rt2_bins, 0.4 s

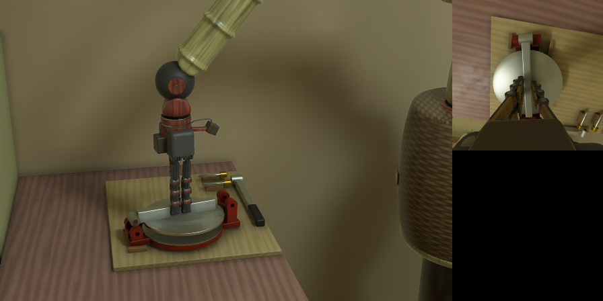R 682 233 89, 0 0 -100, 56 -83 1, 17. Camera 308 1539 734, 19 -91 -36, -98 -20 0

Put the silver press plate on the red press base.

0 129 128 116 128 128 128 255
